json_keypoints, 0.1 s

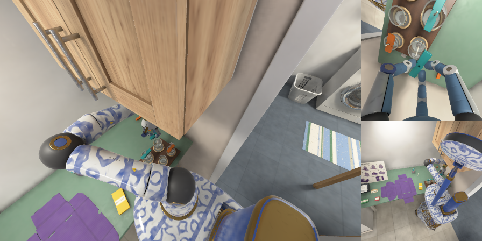R 376 -180 939, -3 -1 -100, 100 -6 -3, 18, tips 0 -22 147, 11 8 146, -12 8 145. Base. Head -54 50. Camera -15 89 1593, 38 -52 -77, -81 -59 0
{"arm": {"points": [379.7, -179.0, 1058.9, 357.4, -178.8, 939.4, 395.1, -181.1, 938.4], "thumb": [0.0, -21.8, 146.9], "index": [11.2, 8.5, 145.6], "middle": [-12.4, 8.2, 145.0]}, "base": [0.0, 0.0, 0.000], "head": [-0.942, 0.872]}

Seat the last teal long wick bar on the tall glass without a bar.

{"arm": {"points": [368.6, -174.0, 1064.0, 351.7, -174.3, 944.6, 374.7, -174.1, 943.6], "thumb": [0.0, -16.3, 144.9], "index": [7.6, 4.1, 143.4], "middle": [-10.1, 5.5, 143.6]}, "base": [0.0, -0.1, 0.000]}
